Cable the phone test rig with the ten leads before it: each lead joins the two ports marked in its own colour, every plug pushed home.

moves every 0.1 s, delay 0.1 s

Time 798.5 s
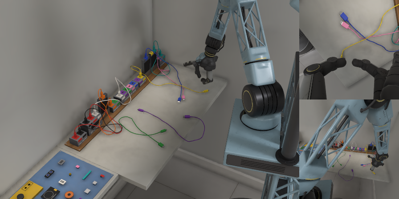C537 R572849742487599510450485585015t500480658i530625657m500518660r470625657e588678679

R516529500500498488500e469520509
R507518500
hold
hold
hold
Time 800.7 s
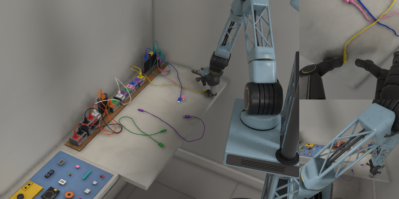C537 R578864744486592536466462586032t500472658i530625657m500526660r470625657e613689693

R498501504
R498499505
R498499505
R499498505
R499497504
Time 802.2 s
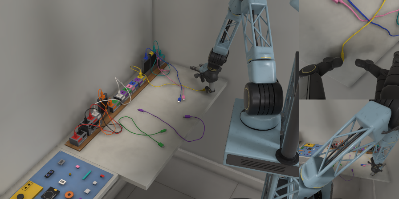C537 R576859749485592536466461585032t500471658i530625657m500526660r470625657e610685690

R499497496492500496500t500507500
R496499496491501495500t500504500m500495500
R497499496490501495500t500502500m500495500
R497499495490500494500t500502500
R497499496489500493500t500499499m500498499
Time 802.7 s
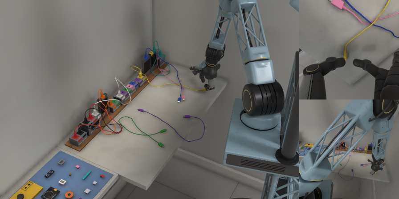C537 R575857746492597522464476590018t500478658i530625657m500519660r470625657e588683685

R497499495489501493500t500506496i500496504m500488494r500497502
R498499496492501495500t500502500i500500501m500499500r500499500
Rt500505498i500497502m500494498r500499501
Rt500499501i500501499m500505503r500503497
Rt500499501i500503497r500505496
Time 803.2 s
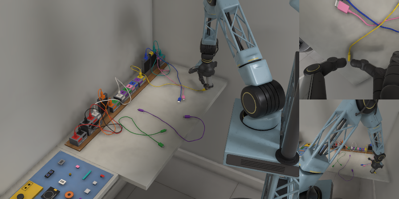C537 R574857744499599510463490593009t500481657i530622659m500513658r470620662e575686682

Ri500505496r500505496
Ri500505496
Ri500503497r500503497
Ri500501499r500501499
hold
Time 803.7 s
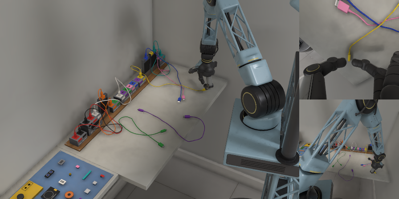C537 R574857744500599510463490593013t500481658i530624658m500517660r470625657e574686682

Ri500502498
R499499500500499500500t500499500m500502500
R495493497500497500500t500495500m500505500
R488487494499493500500t500492500i500503497m500508500
R477485488499484500500
R466488483499474500500
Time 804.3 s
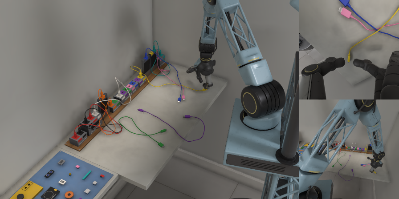C537 R569853742498600509453491588026t500474658i530623659m500524660r470625657e574682678

R462492480499469500500
R462495480498468500500
R462498481498469501500
R462500481499469502500
R463504481500470502500
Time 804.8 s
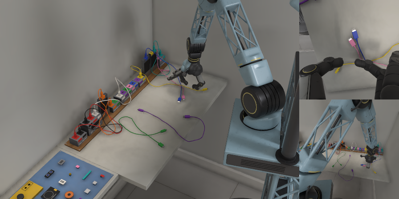C537 R549851731493600504413492548030t500472658i530623659m500525660r470625657e574679675

R465507482500473502500
R474510486499481501500
R485511492500491501500
R494508497500497501500
hold
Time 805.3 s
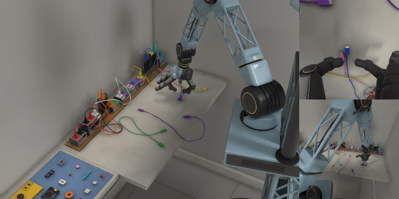C537 R538855725491600502403491521030t500472658i530623659m500525660r470625657e572683678

hold
hold
hold
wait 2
R500506496
R500513493500501500500
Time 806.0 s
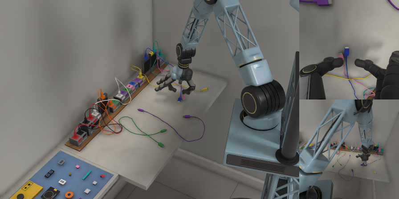C537 R538856725490600502403490521030t500472658i530623659m500525660r470625657e572683678

R500517492
R500516493
R501516495
R501514497
R500511500
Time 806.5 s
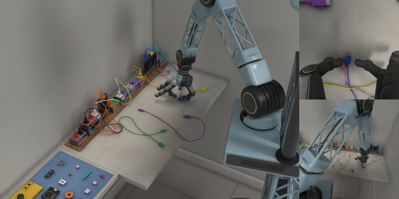C537 R538865722491600502403490522030t500472658i530623659m500525660r470625657e570688682

R500508500
R500505500
R500504500t500500501
hold
Rt500500502i500502498m500498500
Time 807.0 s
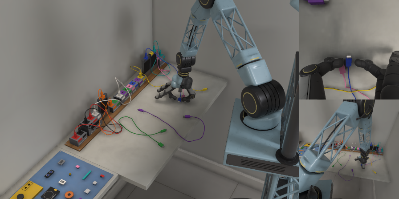C537 R538867721491600502403491522028t500474656i530623659m500525660r470625657e569690683

Rt500503502m500495500
hold
Rm500495500
Rt500501502m500495500
Rt500501502m500495500
